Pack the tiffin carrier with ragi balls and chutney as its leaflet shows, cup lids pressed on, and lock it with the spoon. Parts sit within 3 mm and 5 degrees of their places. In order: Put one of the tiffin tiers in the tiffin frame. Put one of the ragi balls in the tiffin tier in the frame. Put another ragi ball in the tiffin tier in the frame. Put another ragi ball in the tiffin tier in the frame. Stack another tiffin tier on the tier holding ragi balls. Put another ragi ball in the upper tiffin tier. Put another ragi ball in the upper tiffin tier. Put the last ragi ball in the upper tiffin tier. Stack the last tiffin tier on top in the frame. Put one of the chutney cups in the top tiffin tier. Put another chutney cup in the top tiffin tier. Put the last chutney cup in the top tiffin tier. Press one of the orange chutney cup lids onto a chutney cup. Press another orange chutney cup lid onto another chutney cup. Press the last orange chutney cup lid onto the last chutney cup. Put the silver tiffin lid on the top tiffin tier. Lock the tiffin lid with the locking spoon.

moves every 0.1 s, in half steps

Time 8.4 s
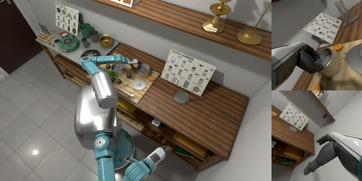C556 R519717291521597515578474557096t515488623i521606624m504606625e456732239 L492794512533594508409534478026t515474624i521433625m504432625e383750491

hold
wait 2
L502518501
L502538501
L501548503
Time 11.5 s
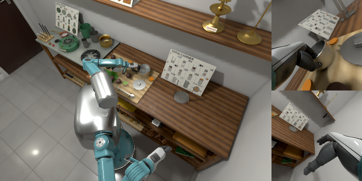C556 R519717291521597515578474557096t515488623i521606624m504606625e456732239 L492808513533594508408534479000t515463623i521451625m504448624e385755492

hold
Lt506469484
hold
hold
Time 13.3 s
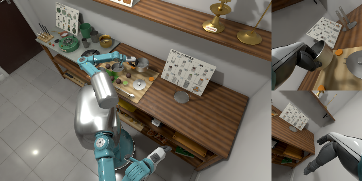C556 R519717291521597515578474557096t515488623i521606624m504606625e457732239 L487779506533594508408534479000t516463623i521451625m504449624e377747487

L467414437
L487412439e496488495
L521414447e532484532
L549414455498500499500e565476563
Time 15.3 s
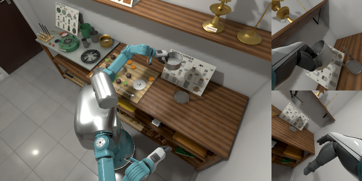C556 R519717291521597515578474557096t515488623i521606624m504606625e456732239 L547719452531595508409532474000t516463623i521451625m504449624e476725490

L558574439498498499500e537522473
L552580442e534528473
L548584445
L548586445
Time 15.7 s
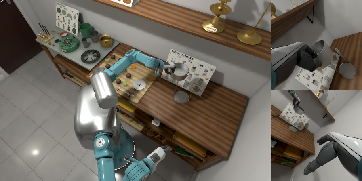C556 R519717291521597515578474557096t515488623i521606624m504606625e456732239 L558736439530595508409531473000t516463623i521451625m504449624e484731483

L548586445500498500500
L547584446
L542576451
L536564458
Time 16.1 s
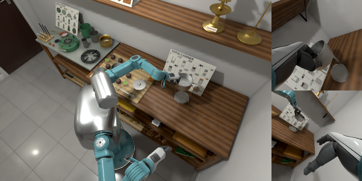C556 R519717291521597515578474557096t515488623i521606624m504606625e456732239 L568753428530595509409531472000t516463623i521451625m504449624e492739475

L519538474
hold
L500500500
hold
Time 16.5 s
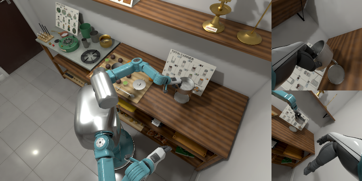C556 R519717291521597515578474557096t515488623i521606624m504606625e456732239 L570758425530595508409531472000t516463623i521451625m504449624e493742472

hold
hold
hold
L508506518
L517516535502500501500
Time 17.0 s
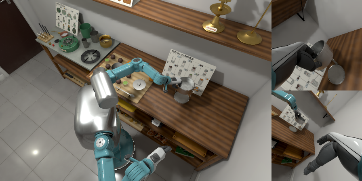C556 R519717291521597515578474557096t515488623i521606624m504606625e456732239 L571759426530595508409531472000t516463623i521451625m504449624e493742473

L519518539
L518514533e488502516
L516512528e489502515
L516512525e495500509
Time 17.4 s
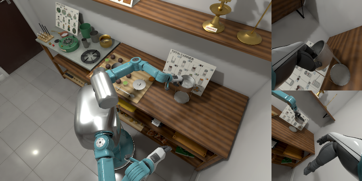C556 R519717291521597515578474557096t515488623i521606624m504606625e456732239 L575763433529595509409531472000t516463623i521451625m504449624e491743475

L510508515e497502505
hold
hold
hold
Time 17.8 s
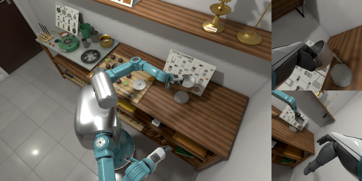C556 R519717291521597515578474557096t515488623i521606624m504606625e456732239 L576764435529595509409531472000t516463623i521451625m504449624e491743476

hold
L500514500
L500528500
L499540502
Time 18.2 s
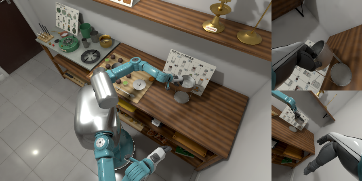C556 R519717291521597515578474557096t515488623i521606624m504606625e456732239 L576767435529595509409531472000t516463623i521451625m504449624e490745476

L499542502
L500556500
L499566497
L498574499
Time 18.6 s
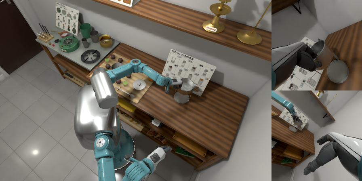C556 R519717291521597515578474557096t515488623i521606624m504606625e456732239 L576776435529595509409531472000t516462623i521451625m504449624e489751477

L498576499e490532501
L500578500e491530499
L500576500e492532498
L500574500
